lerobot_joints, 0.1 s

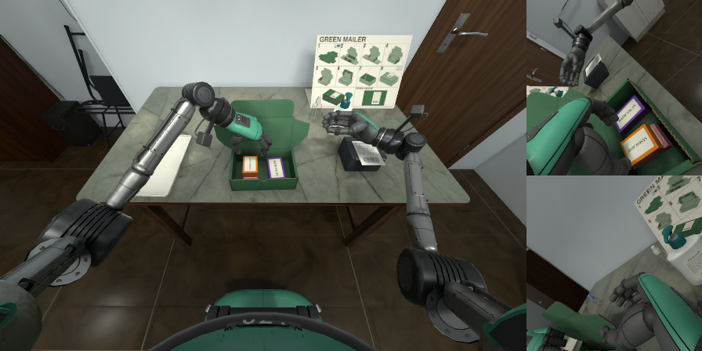R joints 31 16 12 73 92 -70 9, 604 -205 932, 0 100 -9, 100 0 -1, 40, tips 15 19 124, 21 75 125, 4 75 126, -13 75 122, -27 77 109. L joints 50 20 -35 90 64 -83 -53, 538 39 880, 18 0 -98, -2 100 0, 60, tips 15 -9 124, 24 -84 125, 7 -84 125, -10 -41 66, -22 -39 59. Torso joints 238. Base. Head 0 45. Camera 137 0 1281, 61 0 -79, 0 -100 0
{"right_j1.pos": 30.7, "right_j2.pos": 16.1, "right_j3.pos": 11.6, "right_j4.pos": 73.4, "right_j5.pos": 91.7, "right_j6.pos": -69.6, "right_j7.pos": 9.3, "right_grip.pos": 42, "right_thumb_x.pos": 15.0, "right_thumb_y.pos": 19.3, "right_thumb_z.pos": 124.1, "right_index_x.pos": 20.9, "right_index_y.pos": 74.6, "right_index_z.pos": 125.2, "right_middle_x.pos": 4.1, "right_middle_y.pos": 74.5, "right_middle_z.pos": 125.6, "right_ring_x.pos": -12.7, "right_ring_y.pos": 75.2, "right_ring_z.pos": 121.5, "right_little_x.pos": -27.1, "right_little_y.pos": 76.6, "right_little_z.pos": 109.3, "left_j1.pos": 49.5, "left_j2.pos": 20.4, "left_j3.pos": -34.7, "left_j4.pos": 90.0, "left_j5.pos": 63.8, "left_j6.pos": -83.1, "left_j7.pos": -53.3, "left_grip.pos": 63, "left_thumb_x.pos": 14.8, "left_thumb_y.pos": -8.7, "left_thumb_z.pos": 124.3, "left_index_x.pos": 23.8, "left_index_y.pos": -84.0, "left_index_z.pos": 125.4, "left_middle_x.pos": 6.7, "left_middle_y.pos": -84.0, "left_middle_z.pos": 125.4, "left_ring_x.pos": -9.8, "left_ring_y.pos": -40.6, "left_ring_z.pos": 65.8, "left_little_x.pos": -21.8, "left_little_y.pos": -39.4, "left_little_z.pos": 59.0, "t1.pos": 237.9, "forward.pos": 0.0, "left.pos": 0.0, "turn_left.pos": 0.0, "pan.pos": 0.0, "tilt.pos": 45.0}

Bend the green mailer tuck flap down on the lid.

{"right_j1.pos": 30.7, "right_j2.pos": 16.1, "right_j3.pos": 11.6, "right_j4.pos": 73.4, "right_j5.pos": 91.7, "right_j6.pos": -69.6, "right_j7.pos": 9.3, "right_grip.pos": 42, "right_thumb_x.pos": 15.1, "right_thumb_y.pos": 18.8, "right_thumb_z.pos": 124.2, "right_index_x.pos": 20.9, "right_index_y.pos": 74.8, "right_index_z.pos": 125.3, "right_middle_x.pos": 4.1, "right_middle_y.pos": 74.5, "right_middle_z.pos": 125.9, "right_ring_x.pos": -12.2, "right_ring_y.pos": 74.4, "right_ring_z.pos": 121.5, "right_little_x.pos": -27.1, "right_little_y.pos": 76.5, "right_little_z.pos": 109.3, "left_j1.pos": 54.7, "left_j2.pos": 19.0, "left_j3.pos": -34.0, "left_j4.pos": 92.7, "left_j5.pos": 65.1, "left_j6.pos": -88.6, "left_j7.pos": -47.6, "left_grip.pos": 63, "left_thumb_x.pos": 14.6, "left_thumb_y.pos": -8.8, "left_thumb_z.pos": 124.4, "left_index_x.pos": 23.8, "left_index_y.pos": -84.2, "left_index_z.pos": 125.4, "left_middle_x.pos": 6.7, "left_middle_y.pos": -84.2, "left_middle_z.pos": 125.4, "left_ring_x.pos": -9.8, "left_ring_y.pos": -40.7, "left_ring_z.pos": 65.3, "left_little_x.pos": -20.7, "left_little_y.pos": -39.4, "left_little_z.pos": 59.2, "t1.pos": 237.9, "forward.pos": 0.0, "left.pos": 0.0, "turn_left.pos": 0.0, "pan.pos": 0.0, "tilt.pos": 45.0}
